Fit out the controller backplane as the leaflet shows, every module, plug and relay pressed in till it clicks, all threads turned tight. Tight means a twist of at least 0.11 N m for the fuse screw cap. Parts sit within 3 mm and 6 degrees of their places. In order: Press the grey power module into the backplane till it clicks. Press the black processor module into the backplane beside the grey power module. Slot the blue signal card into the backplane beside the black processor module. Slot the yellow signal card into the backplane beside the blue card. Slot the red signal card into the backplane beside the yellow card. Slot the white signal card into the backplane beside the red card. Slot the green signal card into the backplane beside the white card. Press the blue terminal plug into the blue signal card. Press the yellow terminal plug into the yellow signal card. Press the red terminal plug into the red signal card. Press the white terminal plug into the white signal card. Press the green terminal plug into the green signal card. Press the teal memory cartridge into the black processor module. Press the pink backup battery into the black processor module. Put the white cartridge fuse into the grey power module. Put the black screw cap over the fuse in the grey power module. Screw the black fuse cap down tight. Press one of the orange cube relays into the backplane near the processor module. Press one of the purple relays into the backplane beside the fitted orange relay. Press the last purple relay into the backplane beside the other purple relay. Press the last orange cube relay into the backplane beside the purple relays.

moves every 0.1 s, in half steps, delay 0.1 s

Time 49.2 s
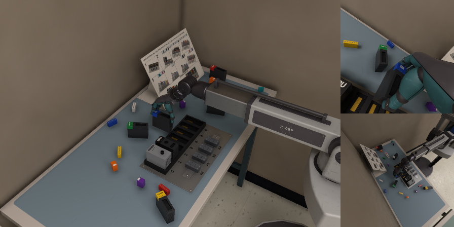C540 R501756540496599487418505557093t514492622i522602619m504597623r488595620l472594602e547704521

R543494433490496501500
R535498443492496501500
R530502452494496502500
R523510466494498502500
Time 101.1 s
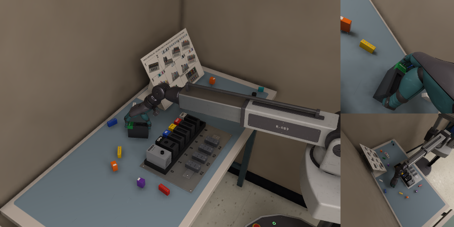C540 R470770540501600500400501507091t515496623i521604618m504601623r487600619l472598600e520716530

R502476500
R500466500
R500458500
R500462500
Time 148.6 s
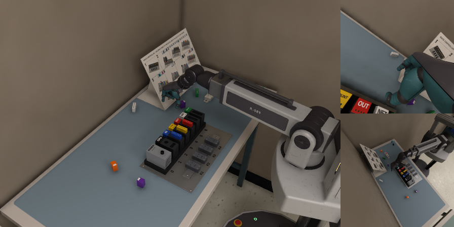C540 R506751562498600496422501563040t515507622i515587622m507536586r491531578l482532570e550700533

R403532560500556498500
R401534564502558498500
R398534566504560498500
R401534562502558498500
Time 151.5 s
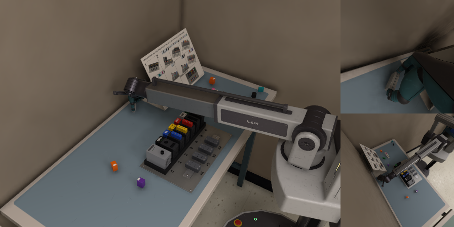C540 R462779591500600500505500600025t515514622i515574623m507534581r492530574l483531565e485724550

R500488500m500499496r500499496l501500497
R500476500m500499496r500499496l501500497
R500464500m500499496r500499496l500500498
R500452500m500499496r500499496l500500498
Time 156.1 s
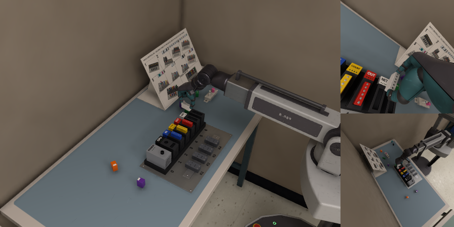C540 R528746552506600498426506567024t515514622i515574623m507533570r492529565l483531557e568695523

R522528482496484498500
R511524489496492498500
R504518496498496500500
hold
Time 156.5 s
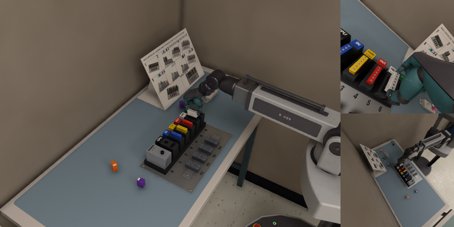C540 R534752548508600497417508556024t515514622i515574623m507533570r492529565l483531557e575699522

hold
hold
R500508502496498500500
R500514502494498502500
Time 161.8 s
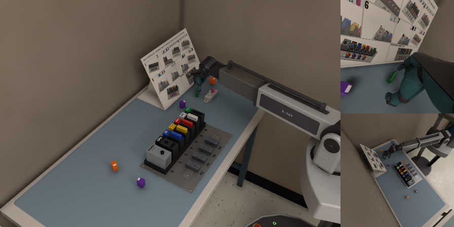C540 R545764614499600499489501599040t515507622i515588622m506536586r492531578l482532570e568710566

R506512549500520498500
R503510532502514498500
R502506520502508500500
hold
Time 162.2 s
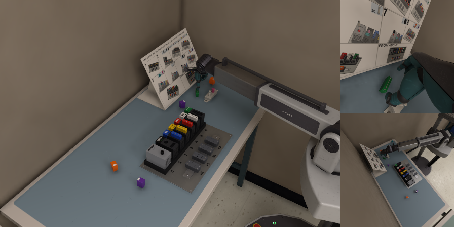C540 R547767624500600499503501600040t515507622i515588622m506536586r492531578l482532570e565713576

hold
R498500500
hold
R498506500
R500520498
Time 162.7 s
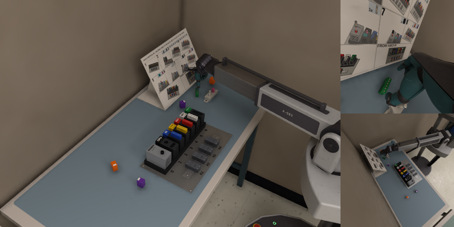C540 R547767625500600499503501600040t515507622i515588622m506536586r492531578l482532570e565713577

R500536498500500498500t500501499i500497500
R500548500t500504500i500494501
R498548500t500508500i500491501m500500501
R498536500t500510500i500491500
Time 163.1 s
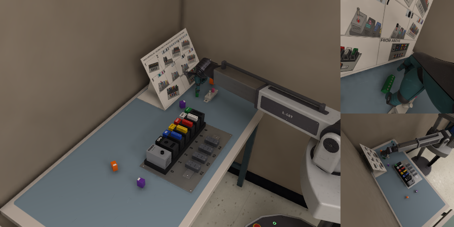C540 R547774624501600499503501600038t515508622i515586623m506536586r492531578l482532570e564719577

R500520500i500496500
Rt500505500i500499500
Rt500495500i500499500
Rt501499499i501493500m500499497r500500497l501500499
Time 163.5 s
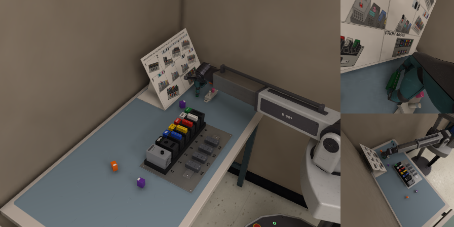C540 R547779624501600499503501600026t515516622i515580623m506536587r492531578l482532570e564724577

Rt501505499i501488500m500498496r500499496l501499496
Rt501511498i501486499m500498496r500499496l502499496
Rt501515498i501486498m500498496r500499496l502499496
Rt501513498m500498496r500499496l502500496
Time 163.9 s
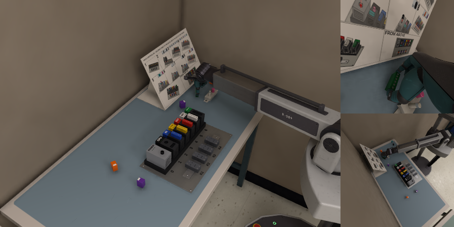C540 R547779624501600499503501600025t515514622i515575623m506534584r492530575l483531567e564724577

Rt500516497i501486498m500498496r500499496l501499496
R498496500i501485498m500499496r500499496l501499496
R498488500m500499496r500499496l500499496
R498480498t501515498m500499496r500499496
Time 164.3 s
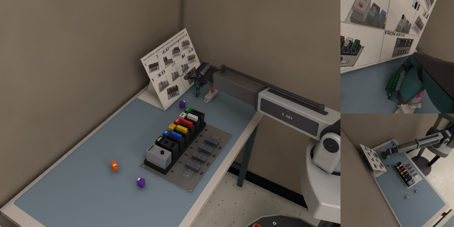C540 R547779624501600499503501600023t515515622i515575623m507532579r492529571l484530562e564724577

R498474498i502484498m500499496r500499496
R498464500m500500496r500499496l500501498
R500462500
R500468500
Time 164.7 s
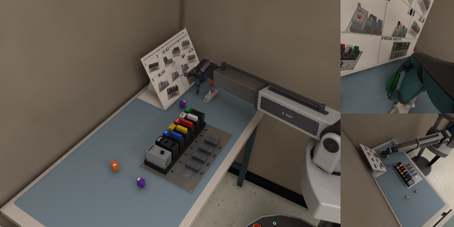C540 R547773624501600499503501600023t514515622i515575623m507531574r492528567l483530559e564719577

R498476500m500501498r500500497l501501499
hold
R498498500
hold
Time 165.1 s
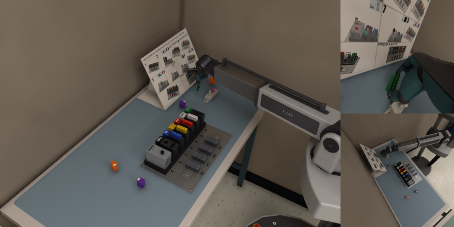C540 R547768624501600499503501600023t514515622i515575623m507532571r492528565l484531556e564714577

hold
R499496488500496500500
R496492474500490500500
R494486451500480498500
R491480431498470498500
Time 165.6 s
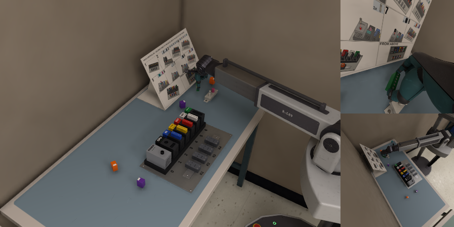C540 R547767622501600499500501600023t514515622i515575623m507533571r492528565l484531556e565714574

R491474411498460498500
R490470397496454498500
R489468391496452498500
R487468391496452498500
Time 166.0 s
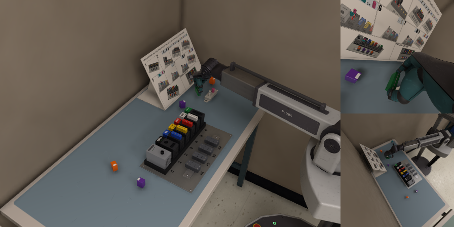C540 R545762603503600499472502596023t514515622i515575623m507533571r492528565l484531556e571709559

R489468393494452498500
R488470395494452498500
R490474405494458498500
R491476413494462500500
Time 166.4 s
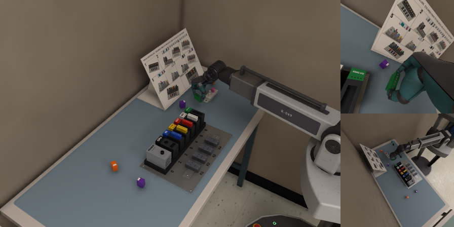C540 R543755579506600498440505580023t514515622i515575623m507533571r492528565l484531556e577702542

R492482427494466500500
R493488439494472500500
R492500451496478500500
R493510463496484500500
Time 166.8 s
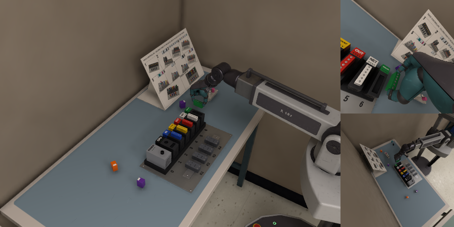C540 R542751563507600497422508562023t514515622i515575623m507533571r492528565l484531556e580698533

R496514480496490500500
R498514494
hold
hold
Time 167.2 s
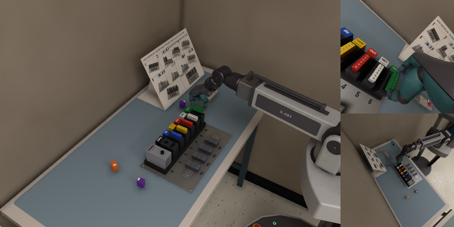C540 R541753557508600496417509555023t514515622i515575623m507533571r492528565l484531556e581700530

hold
R496508502500500498500
R496514502500498498500
R496514502
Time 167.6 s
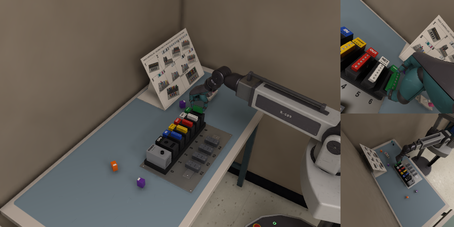C540 R541754557508600496417509555023t514515622i515575623m507533571r492528565l484531556e580701530

R496512502
R496508502
R496504504
R498506500504500506500
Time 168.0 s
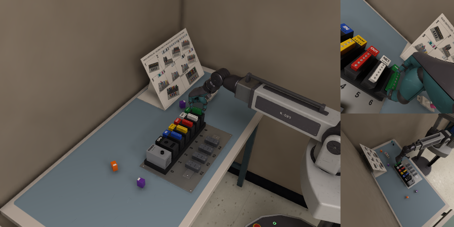C540 R541757558508600496416509554023t514515622i515575623m507533571r492528565l484531556e580703531

R502510498507500513500
R504508498507500509500
hold
hold
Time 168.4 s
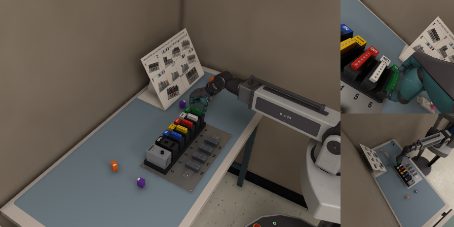C540 R541757557503600499416502554024t515515622i515574623m507533571r492528565l484531556e583705529

R500508502496502502500t502519496i502483497m500500499r499501499l500500501
R500510504494502504500t502527493i503474495
R500514502496500504500t503528493i504473494
R498518502r500501498
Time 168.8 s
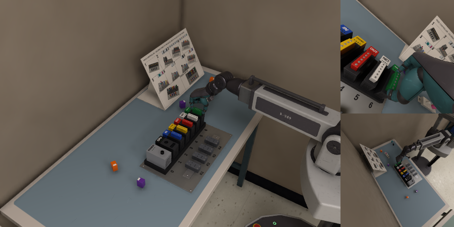C540 R541758558501600497416502555023t515515622i515574623m507533570r492528565l483531556e583705529

R498518502t502527493i504472494
R498518502
R498514500
hold
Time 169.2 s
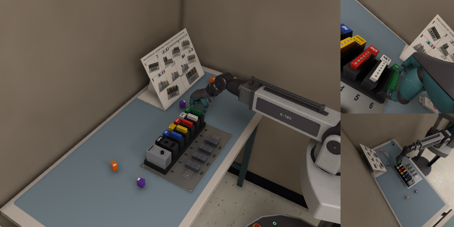C540 R541759558500600497416502555023t515515622i516574623m507533570r492529564l483531556e584707530

R498508500
R498504502t502521496i502479496r500500499
R498504502t500507499i500493499
R498502500t500500499i500501500r499500500l500500499
Rt500500499r499500500l500500499
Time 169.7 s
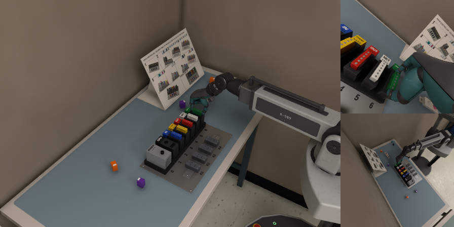C540 R541759558500600497416502555023t515515622i516574623m507533570r492529564l483531556e584706530

Rt500499500i500501500r500500499l500500501
Rr501500500l500500501
Rt500497500i500502500
Rt500494500i500508500m500501505r500500503l500500502
Rt501490500i500511500m500502509r499501506l500499506
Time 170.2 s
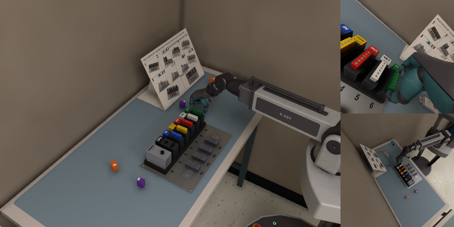C540 R541759558500600497416502555028t515512622i516578623m507533570r493529565l483531556e584706530

Rt501493500i500509499m500502509l500500510
Rt500498500m500503509l500500506
R498494502t500502500m499502507r500501503l500501507
R498484502t500503500m499501506r500501503l500501506
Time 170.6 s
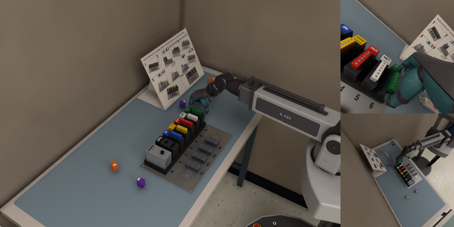C540 R541759558500600497416502555042t515505622i516588622m507535581r492530571l482531564e584706530

R498472500m500501504r500501503l500501506
R498464500r499501503l500501502
R498472500r499500502l500501502
R500486500m500500501r500500502
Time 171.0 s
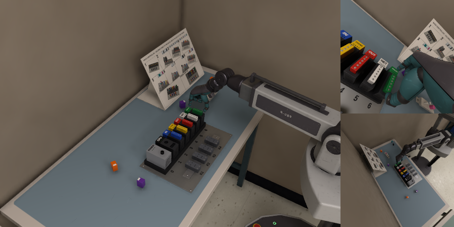C540 R541753558500600497416502555040t515507622i516588622m507536586r491531576l482532569e584702530

hold
R498502502r500500501
hold
hold
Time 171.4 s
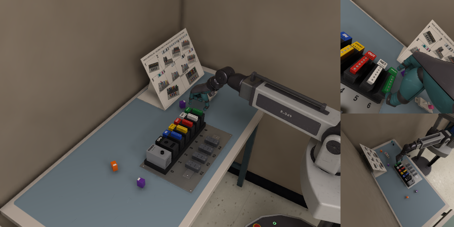C540 R541752558500600497416502555040t515507622i516588622m506536587r491531578l481532570e584700530

hold
Rt500498500i500502500m499502504
Rt500493501i503508499m498513520
Rt500487501i506513498m498535533
Rt500485500i506513497m500556531
Ri505509498m501550517
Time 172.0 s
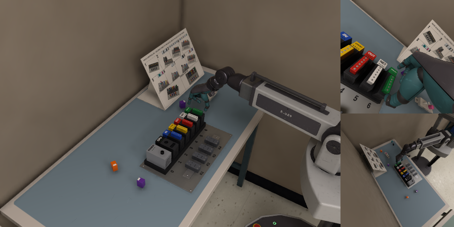C540 R541752558500600497416502555056t515501623i518595621m505549606r491531578l481532570e584700530

Ri503504499m502534503
Rm501518499
hold
R500500502t500501500i500499501m501497500
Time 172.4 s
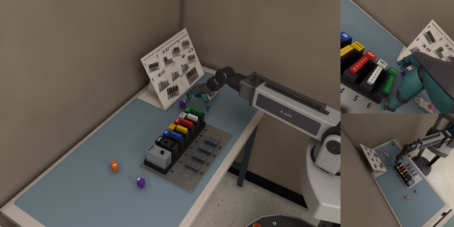C540 R541752558500600497416502555093t515490622i523603619m506601623r491531578l481532570e584700530

R507502507500504500500t500505500i500496502m500490500
R519504516500508500500t500508500i500492502m500488500
R536506529500512498500t500511500i500490503m500489500
R553508542500518498500t500511500i500490502m500490500
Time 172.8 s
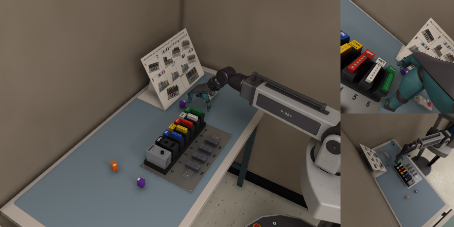C540 R543752559500600497418502557087t515495622i524599620m506595623r491531578l481532570e586701530

R568510554500524498500t500511500i500493502m500489500
R577512560500528498500t500511500i500492501m500489500
R583512565500530498500t500509500i500491501m500489500
R583512563502528498500t500507500i500490500m500489500
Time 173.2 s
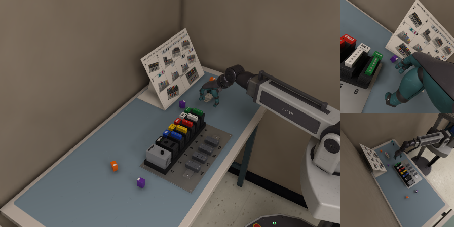C540 R558754570500600496429503570062t515508622i524589623m506582623r491531578l481532570e595702536

R583512563502528498500t500506500i500490500m500490500
R583512565502530498500t500506500i500492500m500495500
R583514565502530498500t500507500i500492500m500496500
R581514565500528498500t500508500
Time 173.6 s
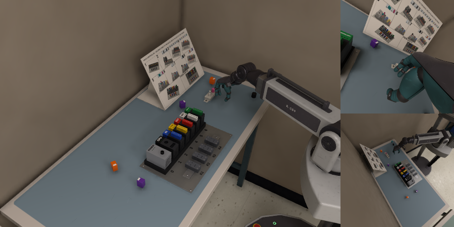C540 R576757585499600497446502584041t515517622i524576623m506570623r491531578l481532570e607704543

R581512565500530498500t500507500i500494500
R583512565502530496500t500500499i500494499m500498499
R581512563502530496500t500508497i500492499m500495498r500499497l501500498
R583512565502530498500t499503500i500499500m500501500r500500499l501500501
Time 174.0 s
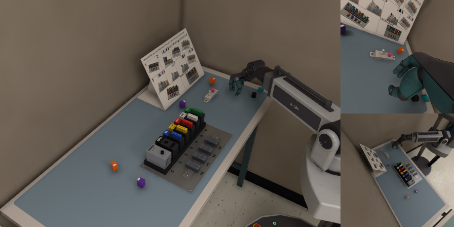C540 R595760599499600497466503594029t516524622i524569623m506568623r491531578l481532570e618707552

R583512565502530498500t500506499i500499500m500498500l501500500
R581512565502530498500t501511497i499496499m500496499r500499497l501500498
R581512565502530498500t500499500i500501500m500501500r500500501l500501501
R581512565500528498500i500503501m500503501r500500501
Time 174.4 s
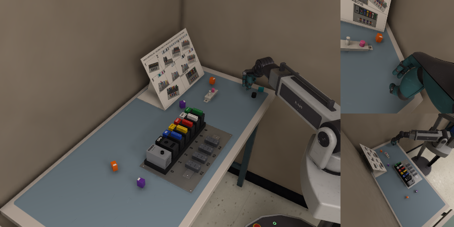C540 R613762613499600498488502599019t515530621i523565623m506565622r491531577l482532569e628709563

R577510560500526498500
R572510556502526498500t500497501i500502500l501500501
R560508547502522498500m500501500
R547506538500518498500
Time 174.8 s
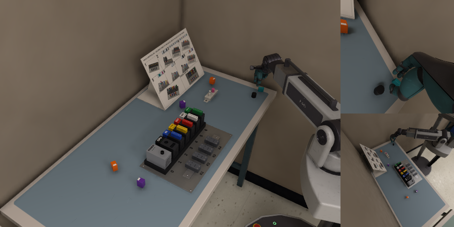C540 R631765626499600498508502600025t515527621i523568623m506567623r491531578l481533570e637711574

R534504527500512498500
R519502516502508498500
R507500507
hold
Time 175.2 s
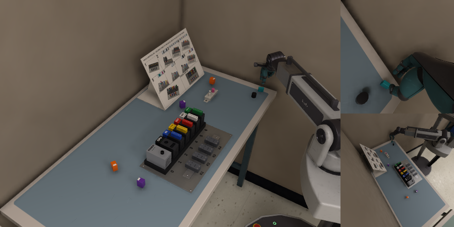C540 R639766632499600498518502598026t515527622i523568623m506568623r491531578l482532570e641712580

hold
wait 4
R496500498
hold
hold
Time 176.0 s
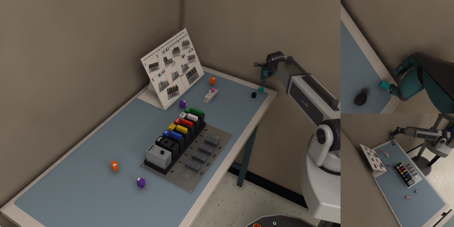C540 R639766633499600499519501598026t515527622i523568623m506568623r491531578l482532570e641712580

R498498500
R498500500
R498514498500496498500
R496532496500494498500t500501500i500499500m500498500
R496544496t500505500i500496500m500495500
